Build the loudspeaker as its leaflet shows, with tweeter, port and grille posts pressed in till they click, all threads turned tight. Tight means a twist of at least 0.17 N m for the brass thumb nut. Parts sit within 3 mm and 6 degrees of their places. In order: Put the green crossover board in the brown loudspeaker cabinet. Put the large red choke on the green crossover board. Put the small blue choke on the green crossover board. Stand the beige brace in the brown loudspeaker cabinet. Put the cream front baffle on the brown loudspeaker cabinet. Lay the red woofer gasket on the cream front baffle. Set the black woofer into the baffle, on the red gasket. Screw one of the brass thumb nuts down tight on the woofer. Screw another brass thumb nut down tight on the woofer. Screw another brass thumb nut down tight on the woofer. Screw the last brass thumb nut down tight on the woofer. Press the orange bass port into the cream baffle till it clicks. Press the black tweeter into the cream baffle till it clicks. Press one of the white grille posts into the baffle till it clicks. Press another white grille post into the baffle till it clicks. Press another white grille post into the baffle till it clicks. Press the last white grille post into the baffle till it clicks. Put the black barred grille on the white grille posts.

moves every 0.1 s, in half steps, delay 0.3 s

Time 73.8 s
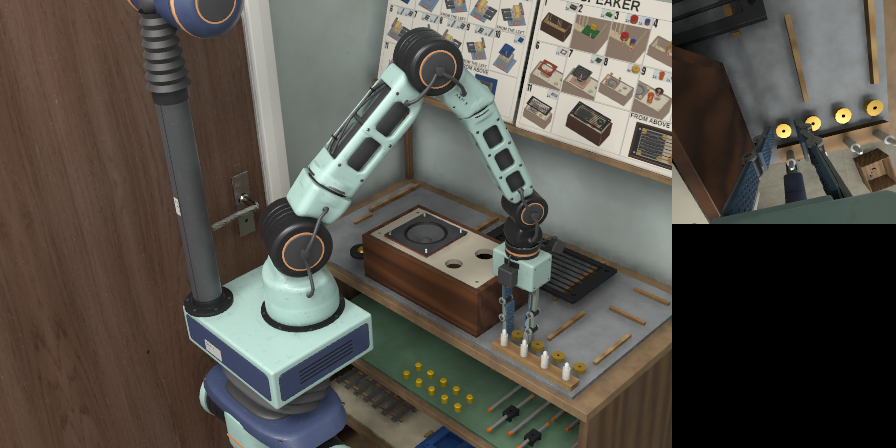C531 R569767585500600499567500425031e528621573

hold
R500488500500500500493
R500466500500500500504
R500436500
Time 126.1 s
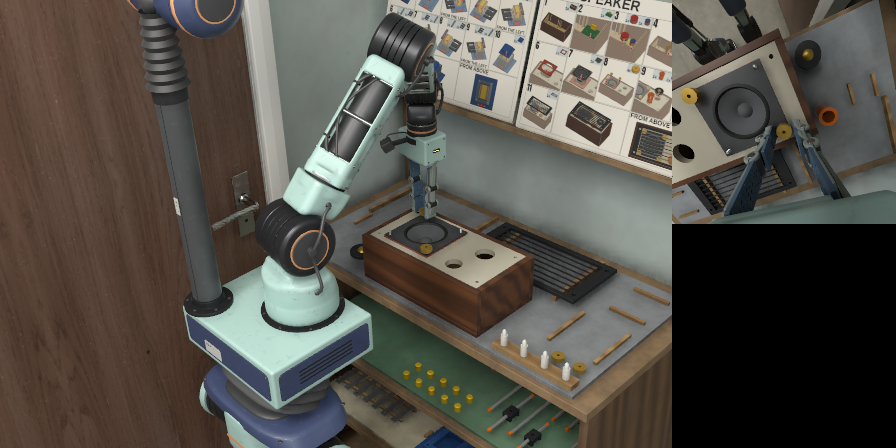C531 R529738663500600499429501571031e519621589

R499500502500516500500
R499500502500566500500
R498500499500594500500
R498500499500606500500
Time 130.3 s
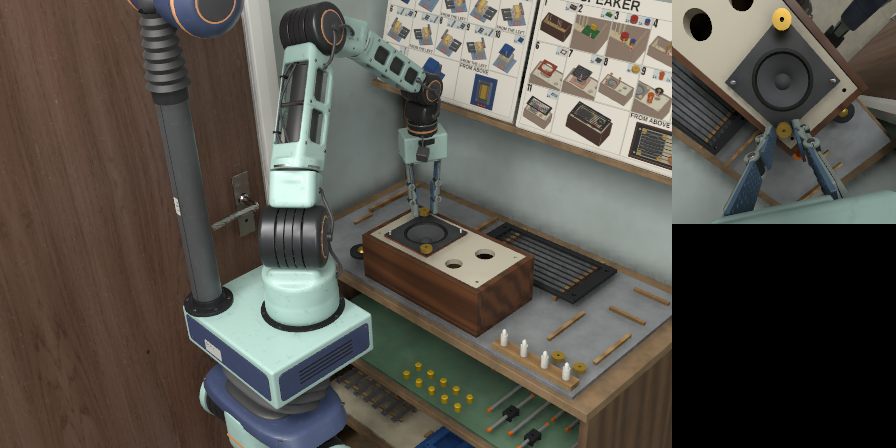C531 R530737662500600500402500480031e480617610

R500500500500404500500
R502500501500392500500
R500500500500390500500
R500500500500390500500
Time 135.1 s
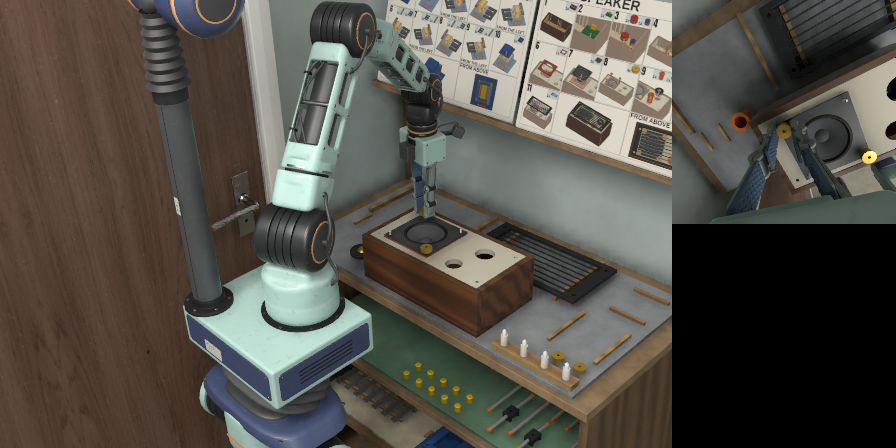C531 R530738662500600500531500405023e492615603

R498498499498610499500
R499498502498610499500
R500498500500610500500
R500498500500602500500
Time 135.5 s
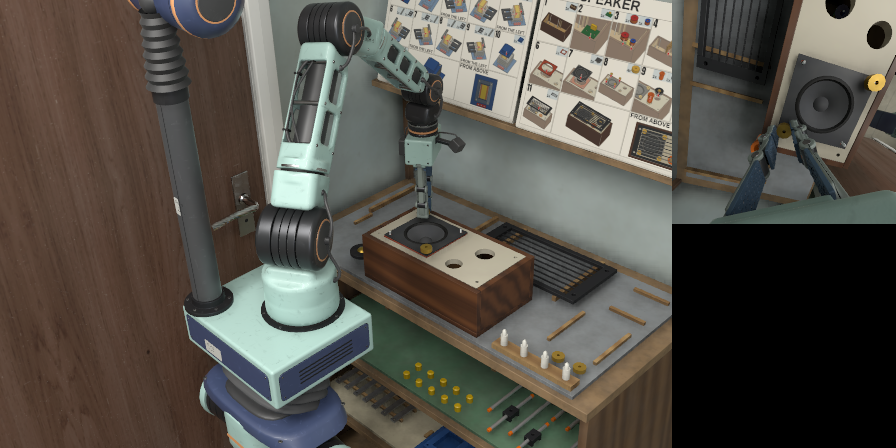C531 R530738662500600499442500418023e487615606

R500498500500586500500
R499498502500558500500
R499498502500528500500
hold
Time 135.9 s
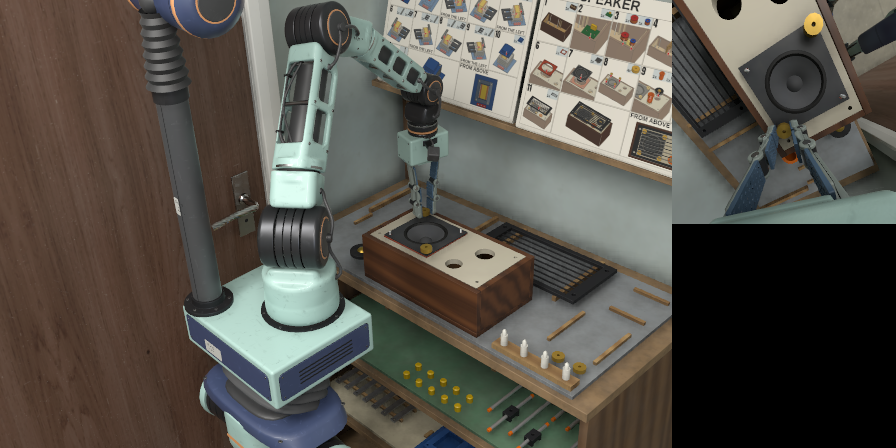C531 R530738662500600500405500469023e482617609

hold
R500498500500498500510
R500498500500498500508
hold
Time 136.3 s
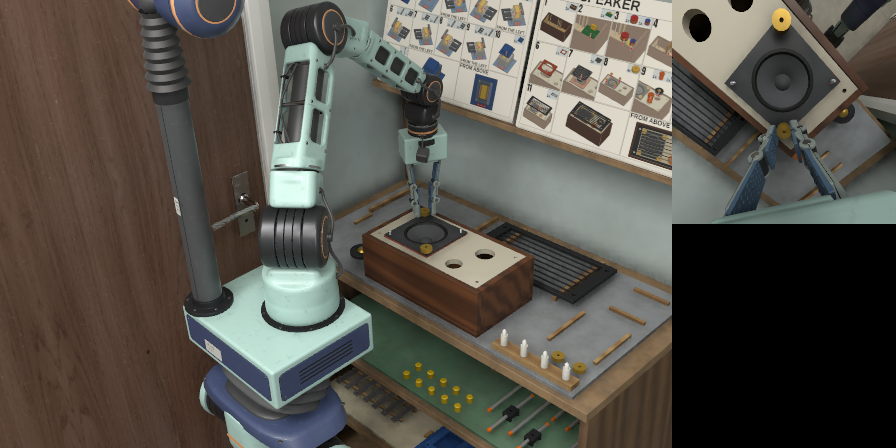C531 R530738662500600500402500481023e481617610

R500500500500500500500
R500502500500496500500
R500502500500470500500
R501500498500440500500
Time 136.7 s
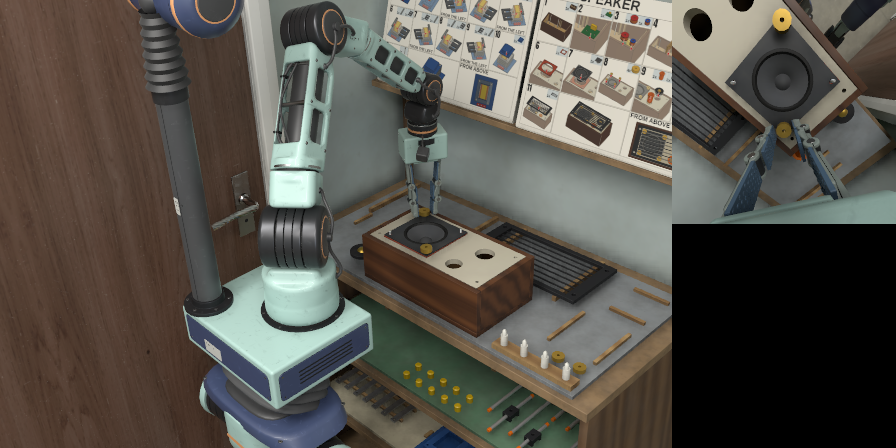C531 R530737662500600500402500481031e481617610

R501500498500416500500
R500500500500398500500
R500500500500390500500
R500498500500390500500
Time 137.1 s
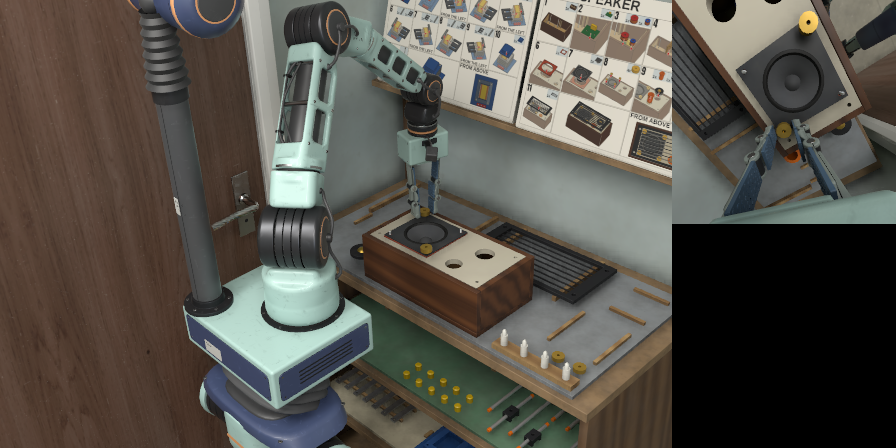C531 R530738662500600500417500445031e484616608

R500500500500390500500
R500500500500388500500
R500500500500390500500
R500500500500390500500
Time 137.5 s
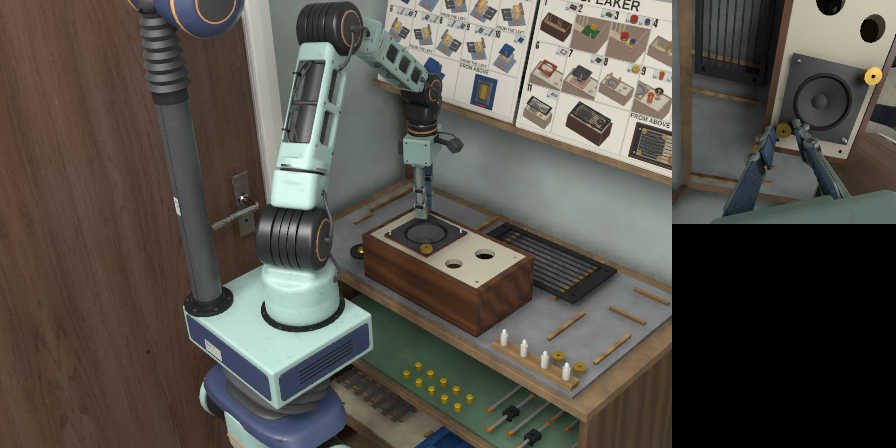C531 R530738662501600499494499400031e489615605

R500500500500390500500
R500500500500390500500
R500500500500390500500
R500500500499390502500
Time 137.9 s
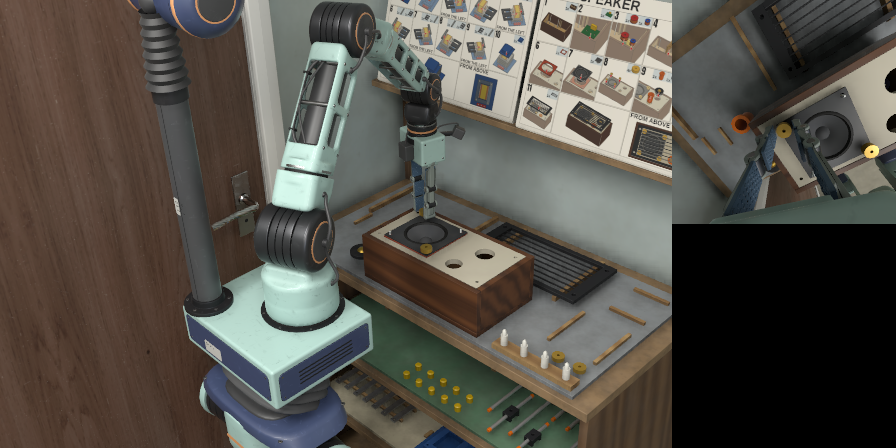C531 R530738662501600500570499428031e495615601

R500500500499390502500
R500500500500390500500
R500500500500390500500
R500500500500390500500
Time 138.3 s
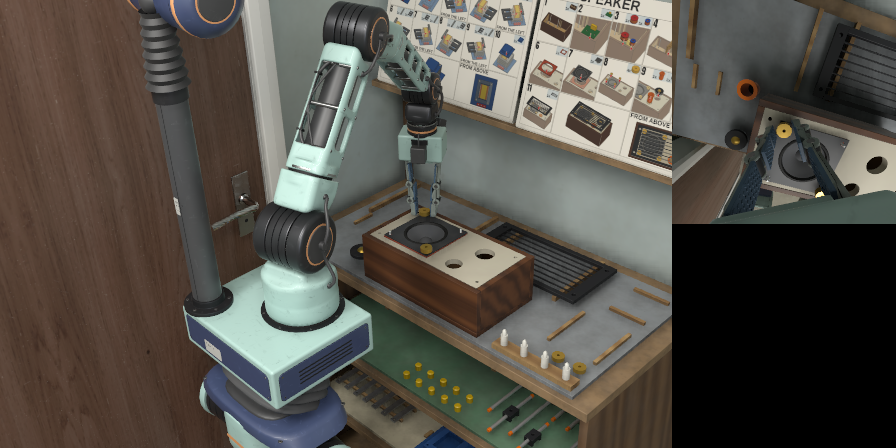C531 R529738662500600499600500502031e501615598

R500500500500388500500
R498500499500390500500
R500500500500390500500
R500500500500390500500
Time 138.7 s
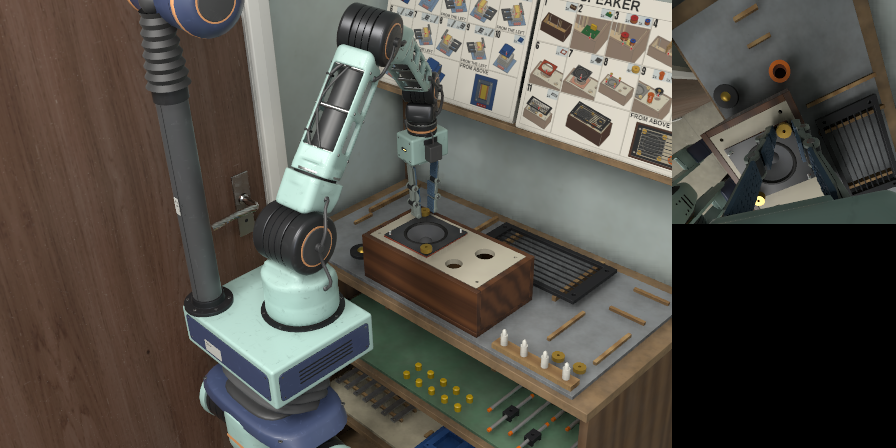C531 R529738662501600499573500568031e506616595

R500500500499388502500
R500502500499388502500
R502502501502392501500
R500500500502394501500
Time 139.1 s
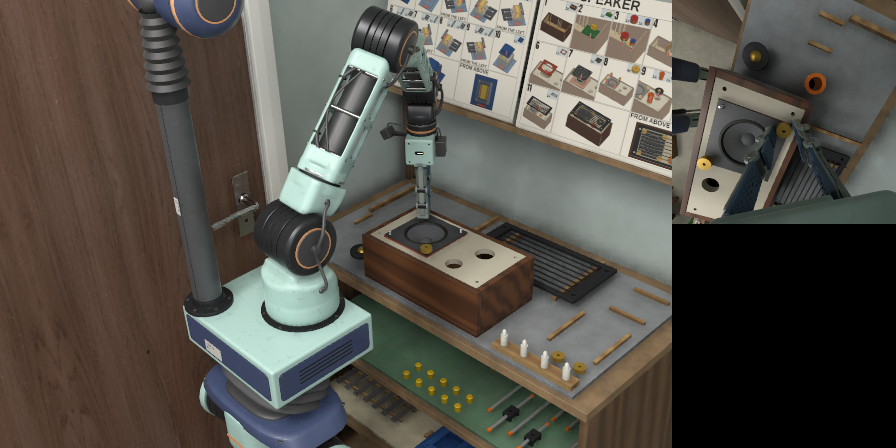C531 R529738662501600499499501600031e513618592

R498500499500404500500
R500500500500428500484
R500500500500486500500
R500500500500544500500
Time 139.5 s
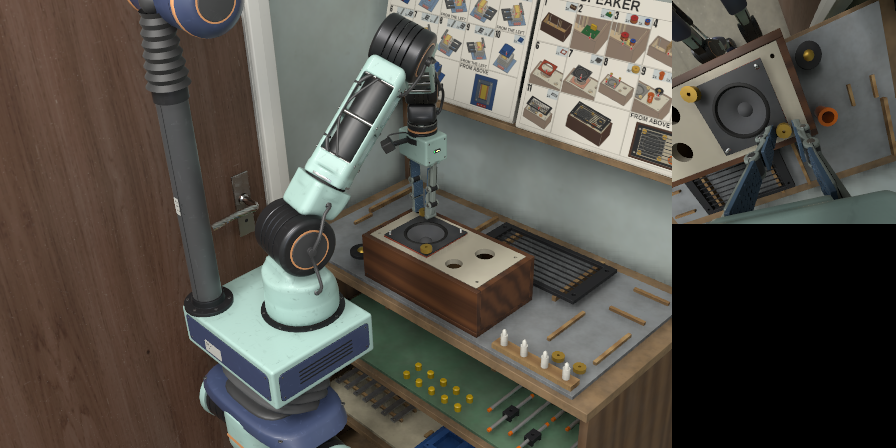C531 R529738662500600500430501571031e519621589

R500500500500584500500
R500500500500604500500
R500500500500612500500
R500500500500610500490
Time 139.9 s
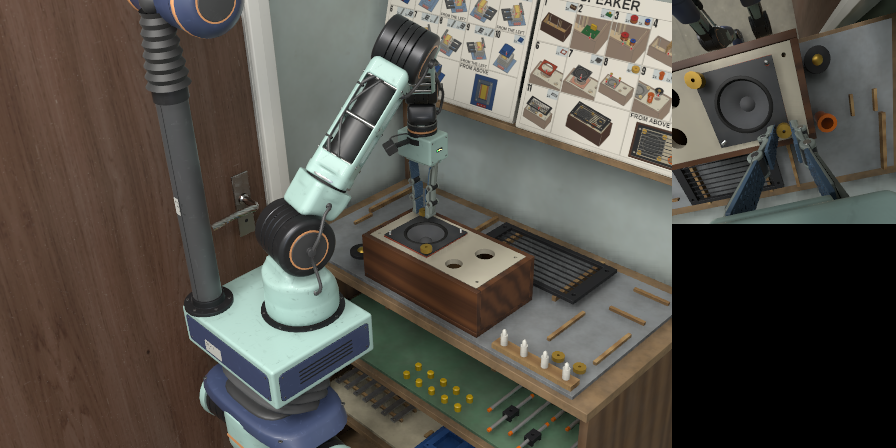C531 R529738662500600499454501589023e518620590

R500498500500610500500
R500498500498612499500
R500498500498612499500
R500498500500612500500
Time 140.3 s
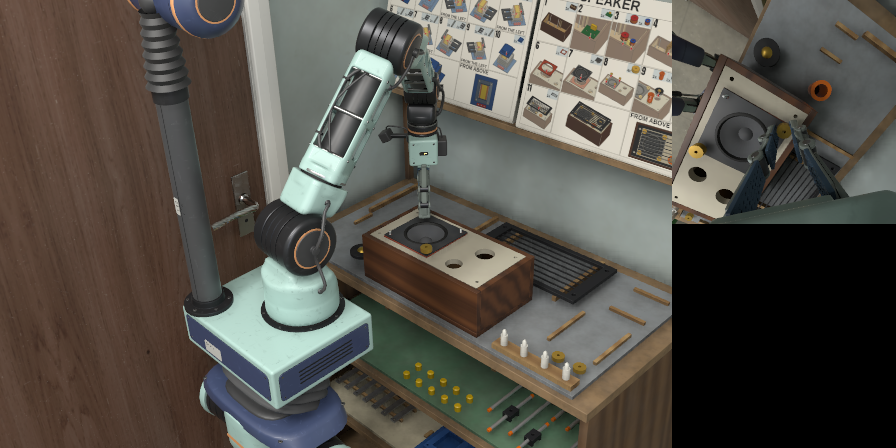C531 R529738662500600500534500594022e511617593

R501498498500610500500
R501498498500612500500
R501498498498612499500
R500498500499610502500
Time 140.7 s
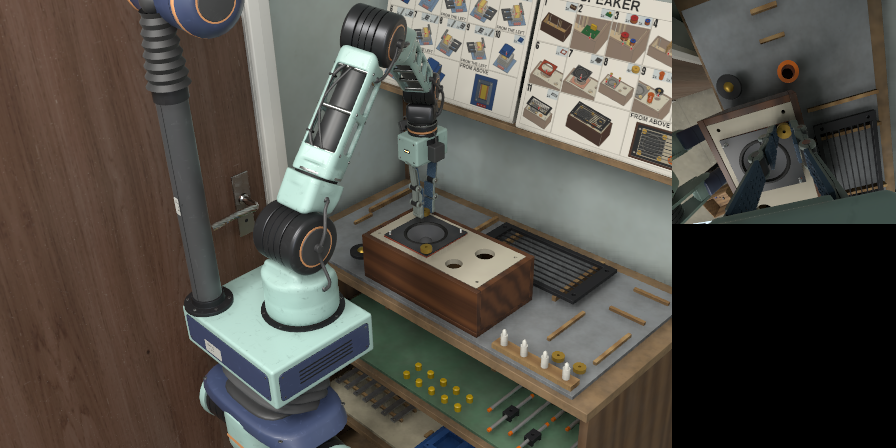C531 R529738662500600500588500548022e505616596

R498498499500610500500
R498498499500612500500
R498498499500610500500
R498498499499612502500
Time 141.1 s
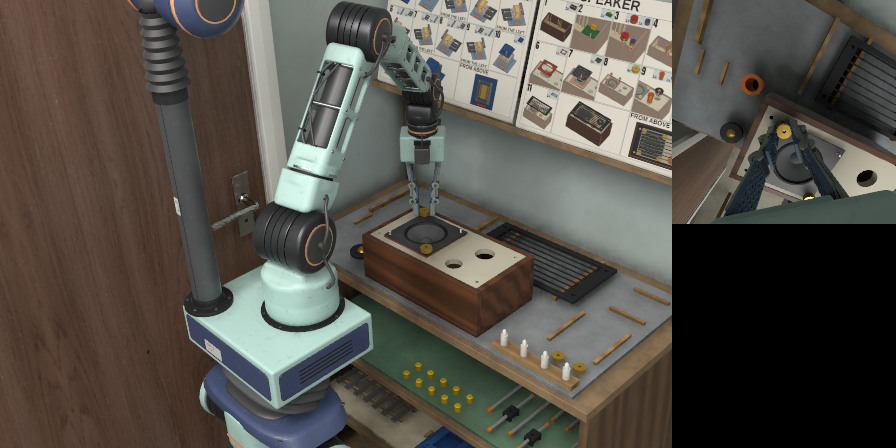C531 R530738662500600500591500458022e499615599

R498498499499610502500
R498498499500610500500
R498498499500610500500
R498498499500610500500
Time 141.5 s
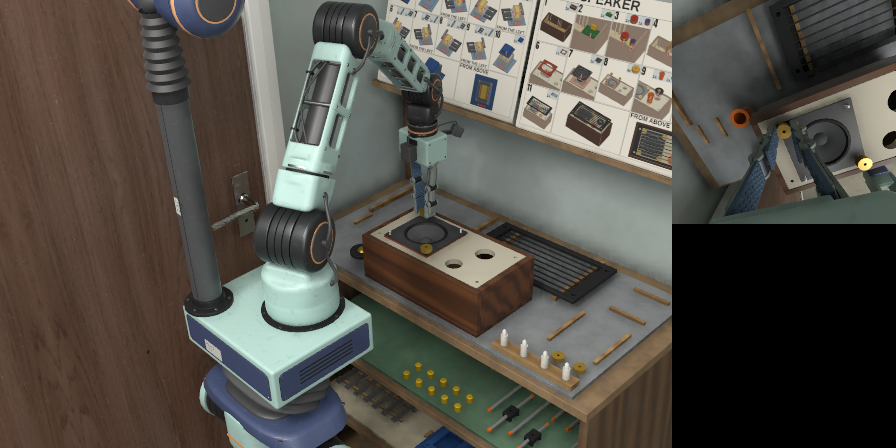C531 R530738662500600500540500408022e493615602

R498498499500594500500
R497498500500576500500
R497498500500544500500
hold
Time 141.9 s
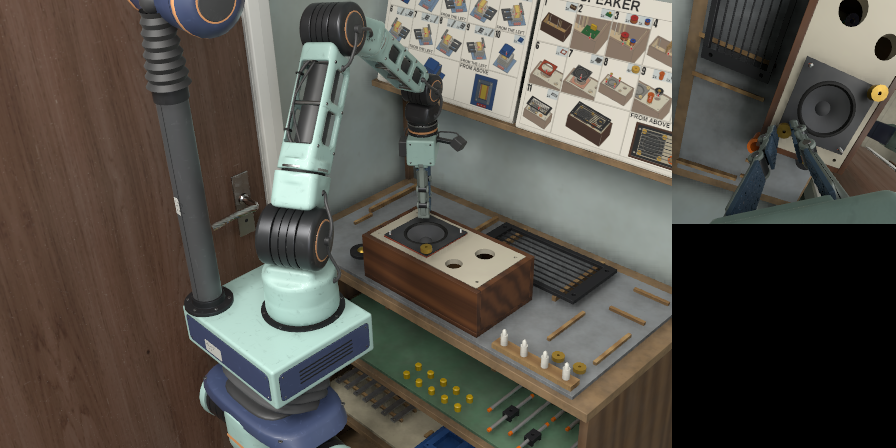C531 R530738662500600500464500407022e488615605

hold
R500498500500534500500
R500498500500566500500
R500498500500562500500
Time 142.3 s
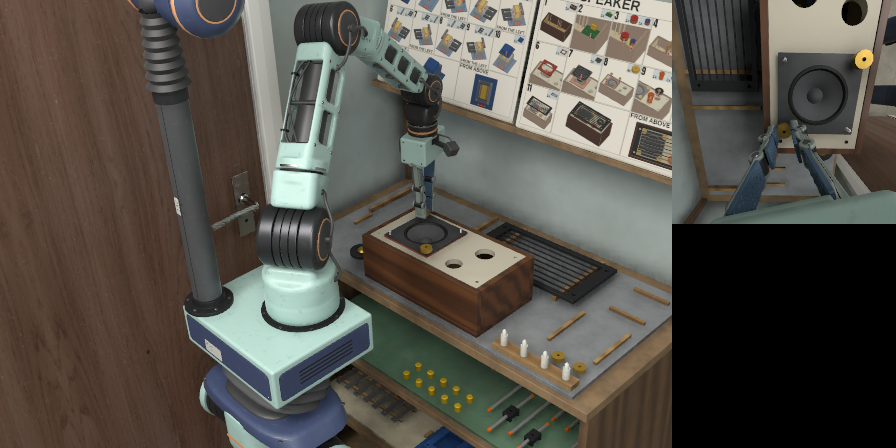C531 R530738662501600500446500416022e487615606

R500498500500544500500e483504512
R500498500500524500500
hold
hold
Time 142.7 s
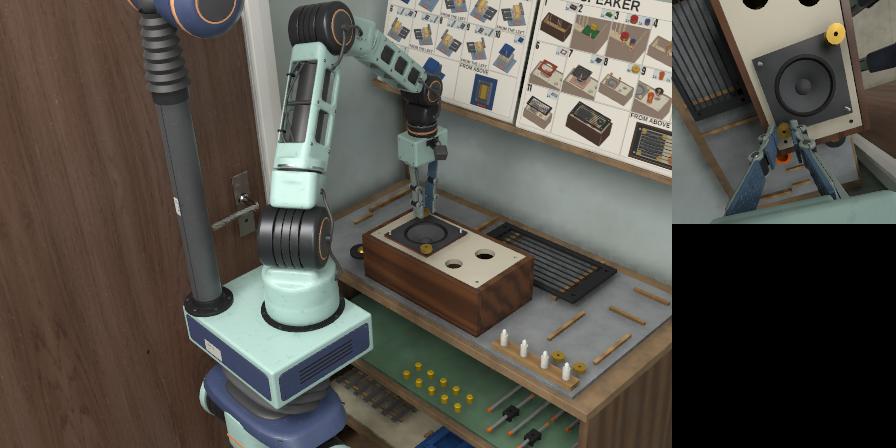C531 R530738662501600500416500445022e483616608

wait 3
R500496500
hold
hold
R500496500500536500500
R500496500500568500500
R500496500500566500500
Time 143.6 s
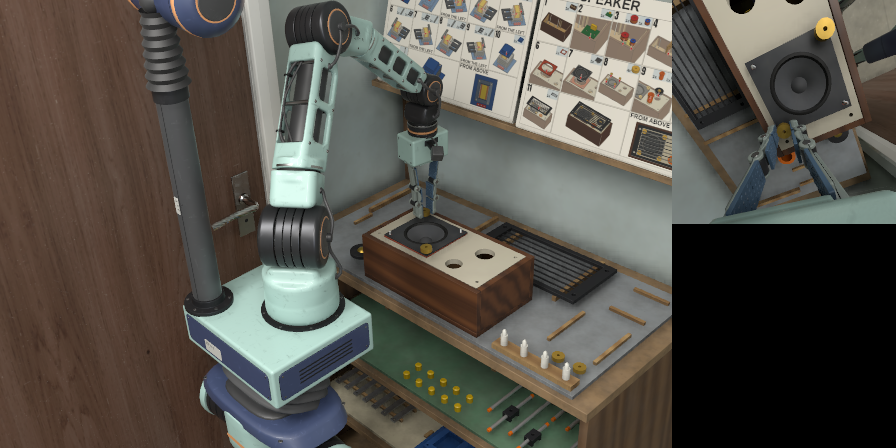C531 R530738662501600500415500447022e483616609

R500496500500546500500
R500496500500526500500
hold
hold
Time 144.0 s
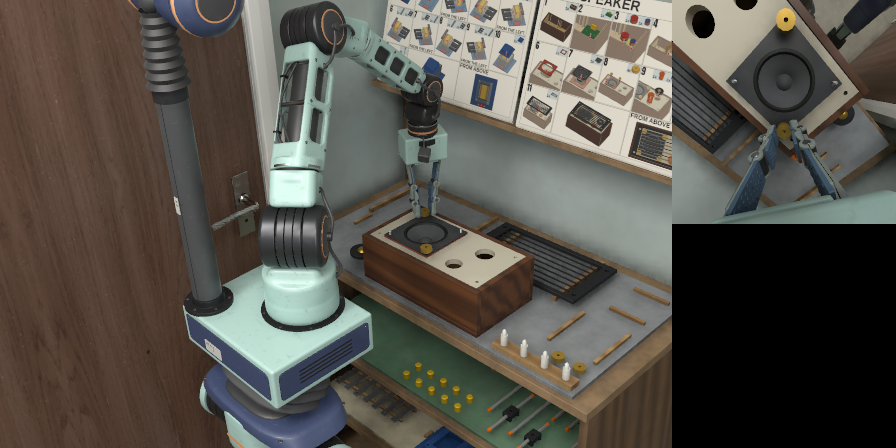C531 R530738662500600500401500485022e480617611

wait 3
R500494500
hold
hold
R500494500500502500510
hold
hold
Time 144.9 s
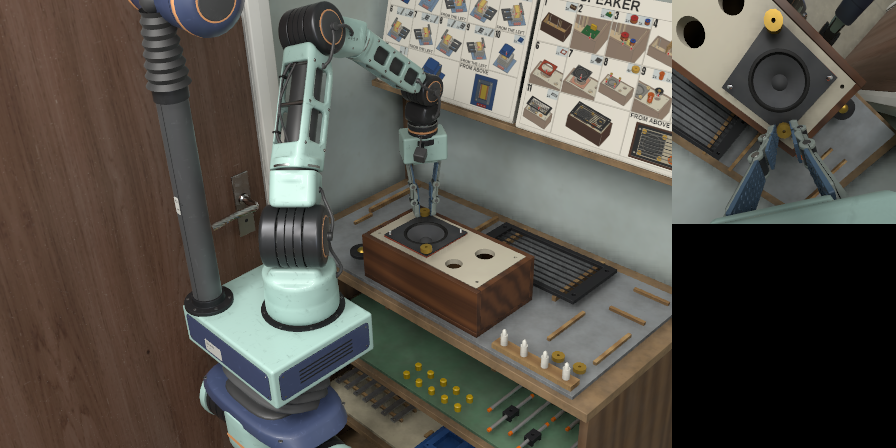C531 R530738662500600499401500488022e480617611

hold
R500490497
R501468496500498500500
R507454485500490500500
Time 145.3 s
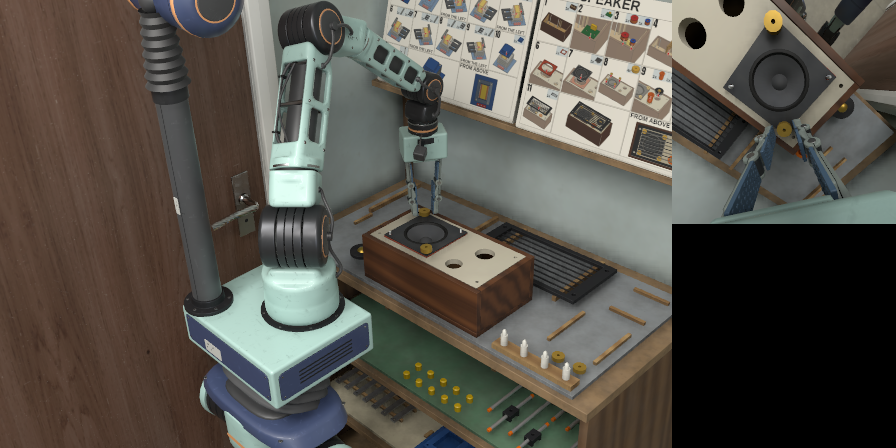C531 R530737662500600500401500489032e480617611

R518452466500478500500
R535466441500462500505
R546484420500448500500
R555496409500440500500
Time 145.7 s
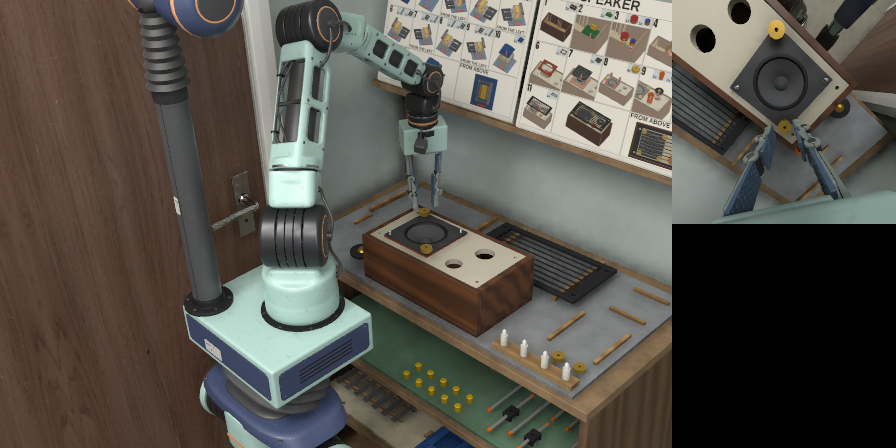C531 R532728658500600500402500481032e480613605

R557500403498436499500
R556500404498436499500
R555500406499436502500
R558500401499436502500
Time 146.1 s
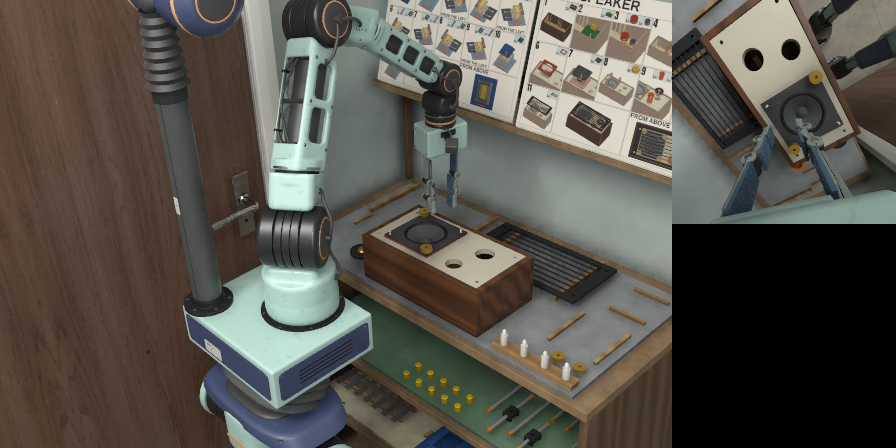C531 R541726642500600500415500447038e486607594

R557500403498436499500
R557498403498434499500
R556500404500436500500
R557500405500436500500
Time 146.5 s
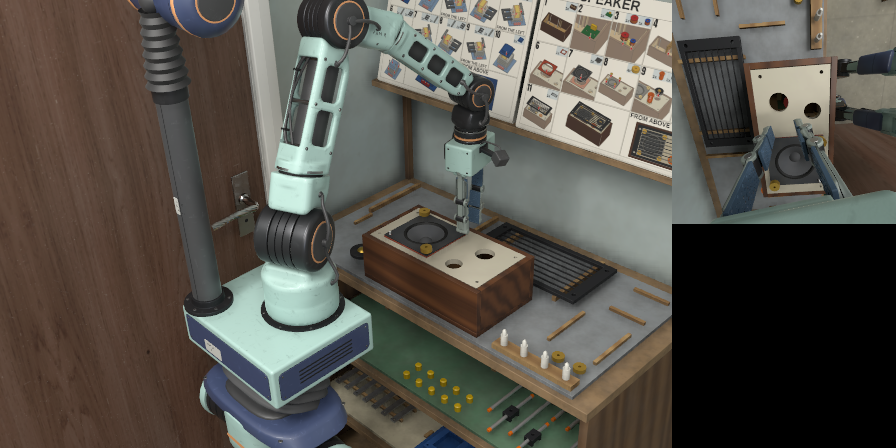C531 R553727621500600500449500414037e493605585

R557500405498436499500
R556502404498436499500
R556506404498436499500
R556518404498436499500
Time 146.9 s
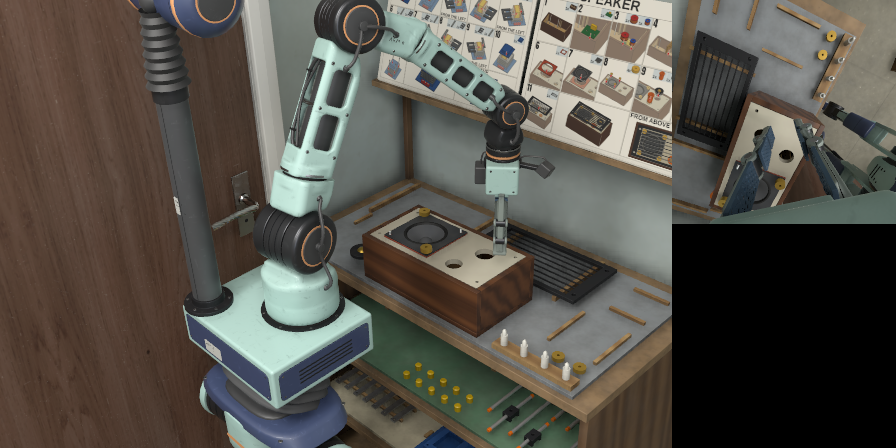C531 R566726601500600500496500400037e500605577

R553534412500440500500
R545556421500446500500
R536578437498458499500
R524592458498472499500
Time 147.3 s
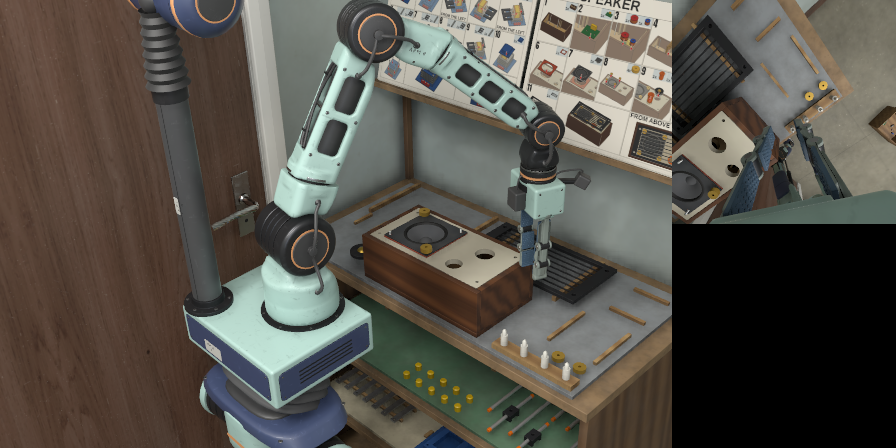C531 R578729580500600500541500409037e510608571

R515602474500482497500
R507590488500492497500
R501568496
R499538502
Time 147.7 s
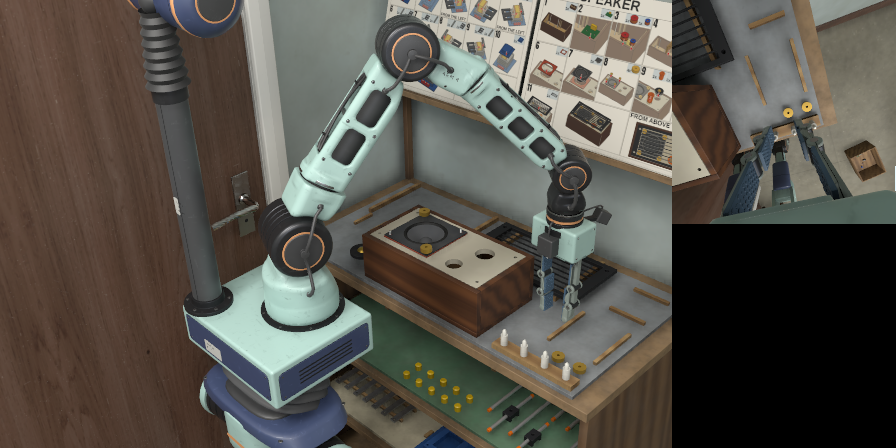C531 R585749568499600500566500425038e524617568

R500516500
R500504500
hold
hold
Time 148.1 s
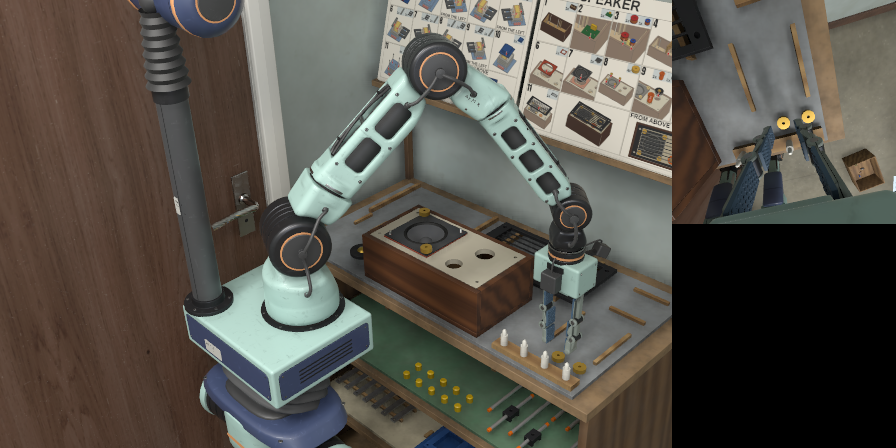C531 R585759567500600499567500425037e530621568

hold
hold
R500502500
hold
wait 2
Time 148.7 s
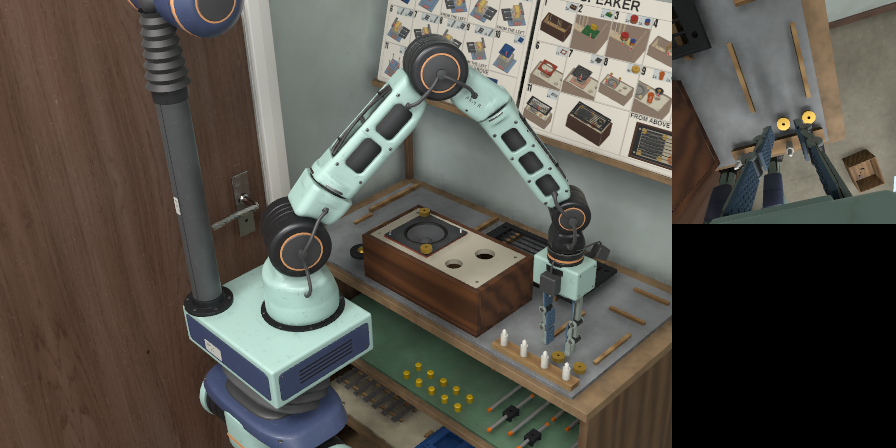C531 R585759567500600499566499425037e530621569

R500516503
R500530503
R502536501
R500532500500498500482
R500520500
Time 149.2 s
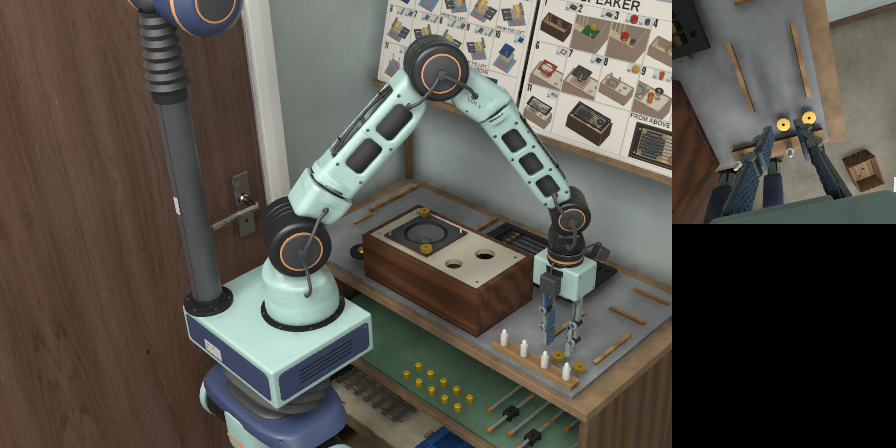C531 R585763567500600499566500425038e531623569

hold
hold
hold
hold
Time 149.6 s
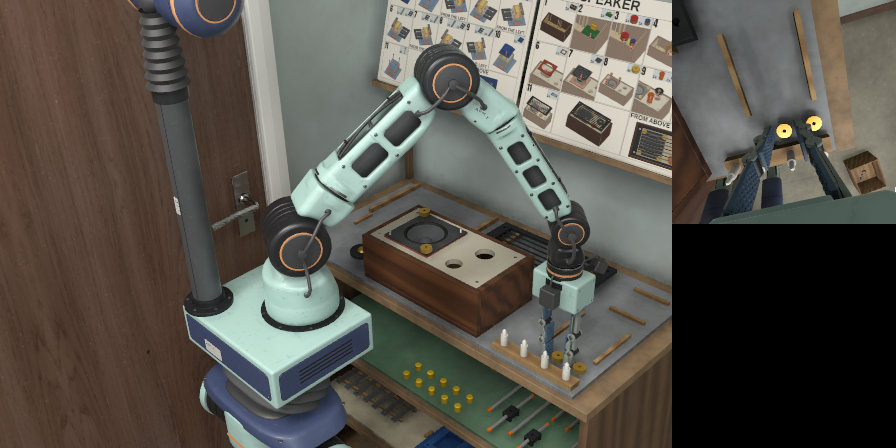C531 R585767567500600499567500426026e534626569

R500496500500500500493
R500476500500500500504
R499452502
R498422506500498500500
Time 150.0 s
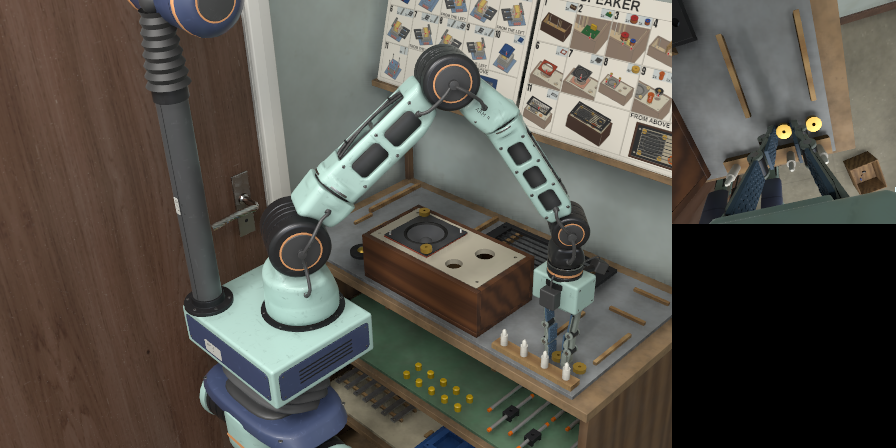C531 R585767567500600499567500426024e534626569

R493402512500492500500
R485396526500480500500e434450504
R476406545499466502500
R468422568499450502500
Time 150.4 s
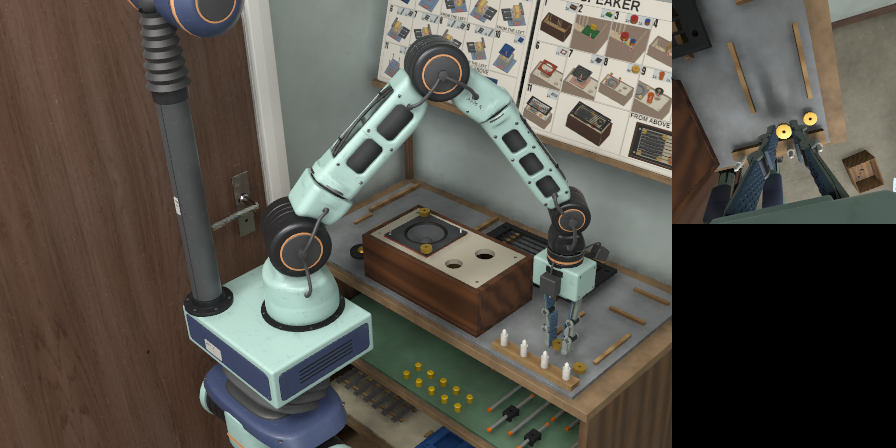C531 R585751569501600499569499428024e525617568

R458446584500438503500
R453468595500430503500
R451486601500426500500
R449496602500424500500
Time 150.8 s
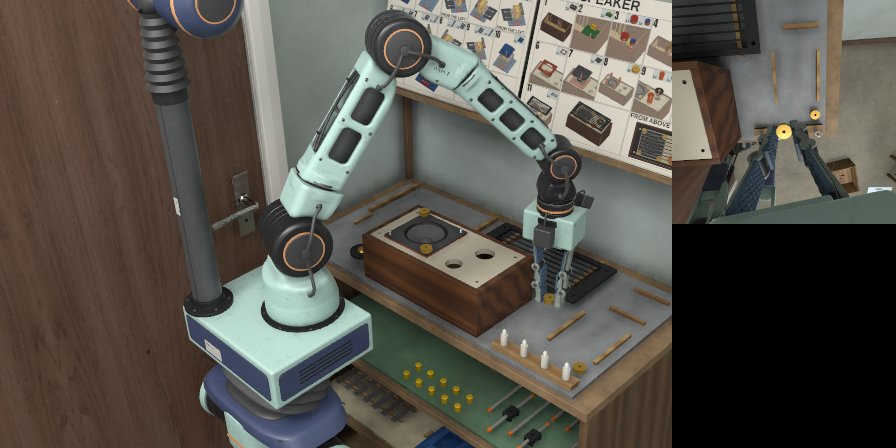C531 R579736580501600499587499450024e511609570

R451500601502426501500
R449502602502424501500
R449502602502424501500
R449500602500424500500
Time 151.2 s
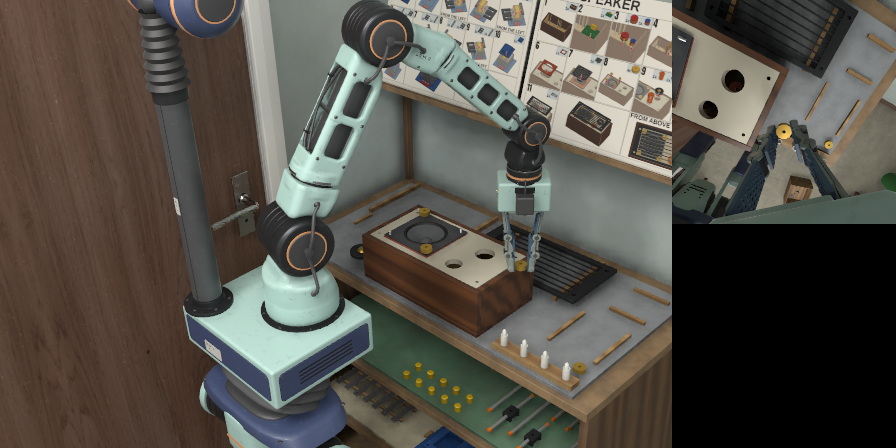C531 R568733601500600499600500503024e507607573

R449500599500426500500
R450500598502428501500
R453502590502432501500
R464500570502448501500
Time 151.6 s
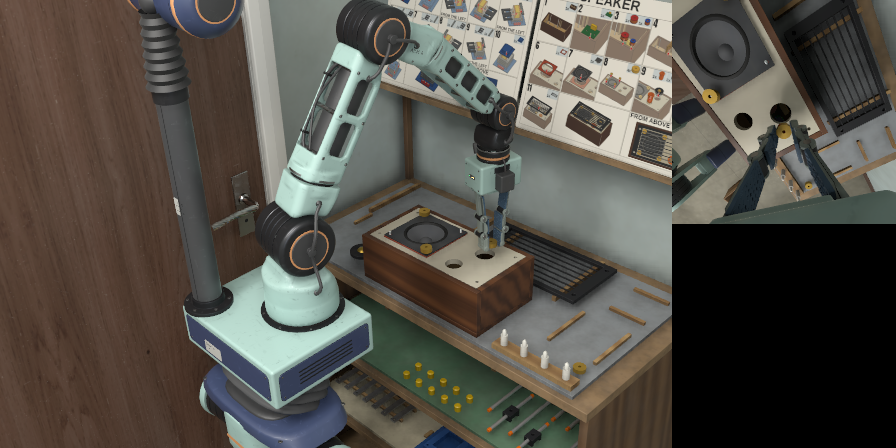C531 R556733626501600498578501563024e506608579

R475500549503464500500
R488500526503482500500
R497500508502494501500
hold
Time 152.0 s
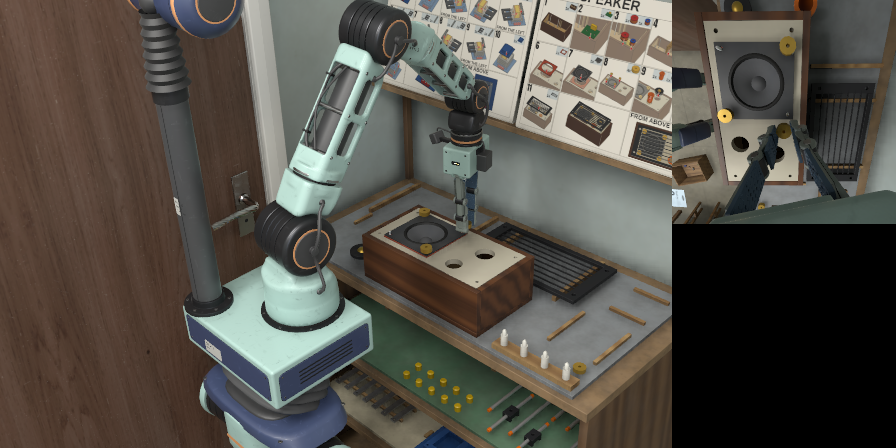C531 R548733640500600499549501587024e507611584

R501500498
R500502500
R500508500
R501516498
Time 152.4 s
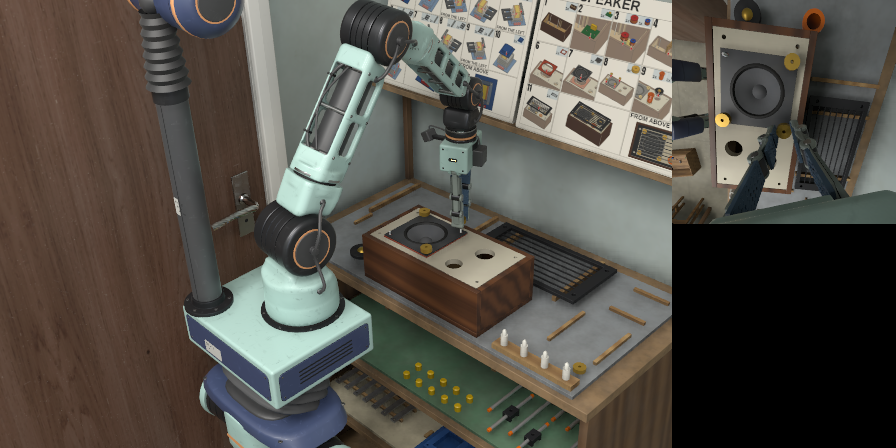C531 R547733642500600500544500590024e508611584

R501516498
R503512500
R500510500
R500510500500504500500
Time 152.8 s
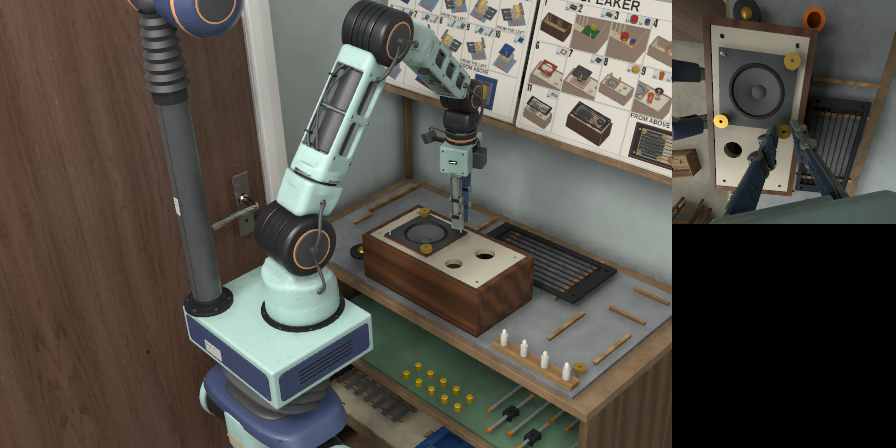C531 R547736642500600500544500590024e509612585

R500506500500528500500
R500502500500556500500
R500500500498582499500
R500500500498596499500
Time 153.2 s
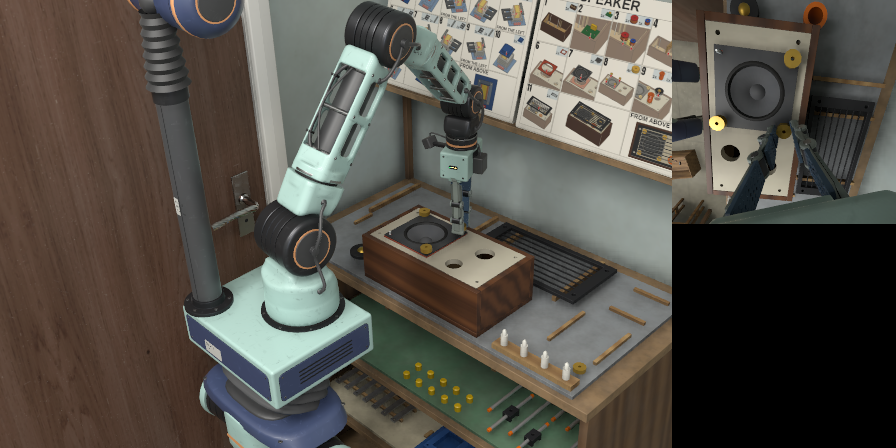C531 R548738642500600500552500586024e509613586

R500500500500604500500
R500500500500604500500
R500500500500604500500
R500500500500604500500
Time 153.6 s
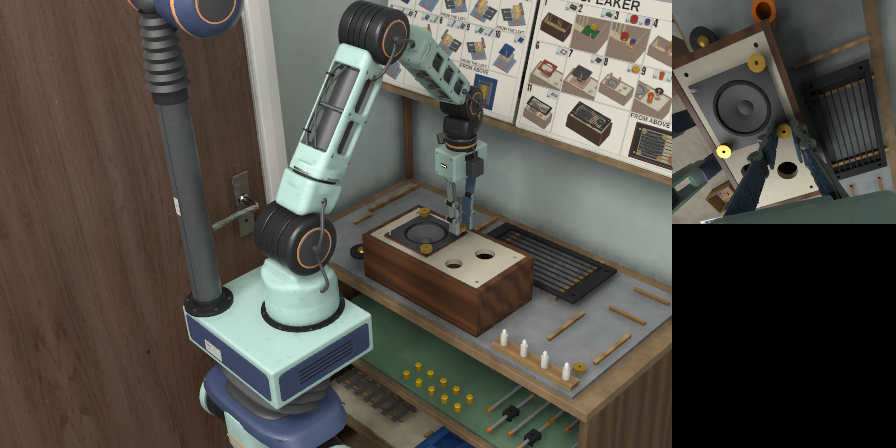C531 R548738642500600499590500543024e505612589

R500500500500602500500
R500500500500604500500
R500498500500606500500
R503498500500604500500e476504525
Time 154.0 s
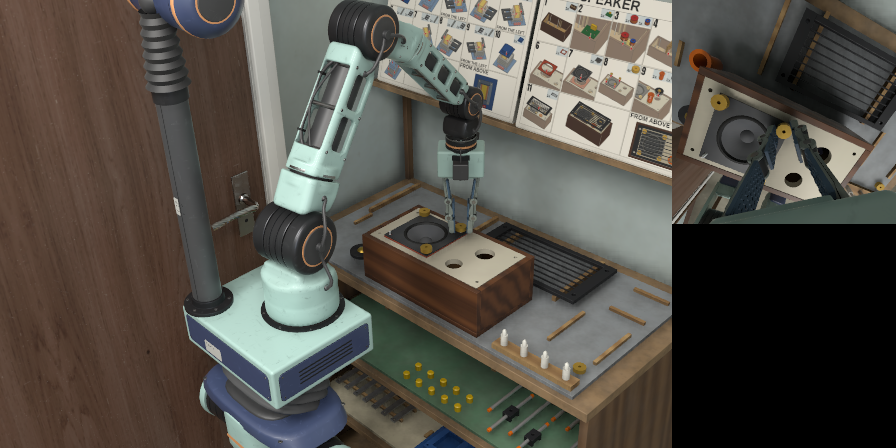C531 R547738642500600500591500458024e501612593

R503498500500604500500
R503498500500604500500
R501498498500606500500
R501498498500604500500
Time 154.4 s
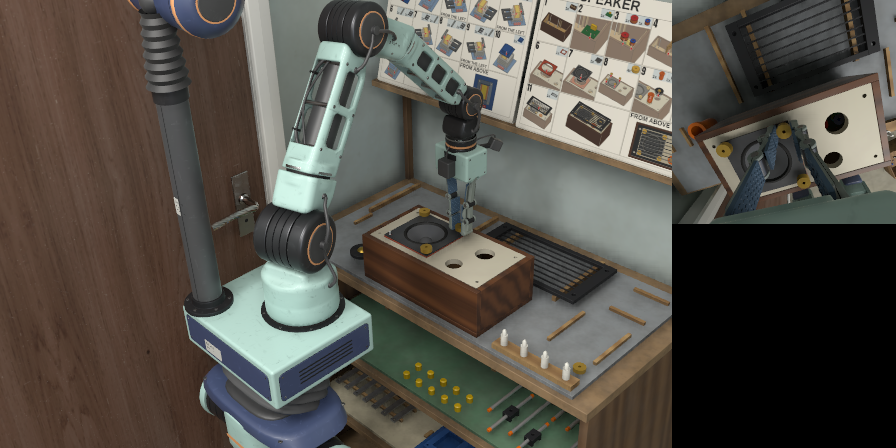C531 R547738642500600500544500410024e496613598

R501498498500606500500
R501498498498604499500
R501498498498606499500
R501498498500606500500
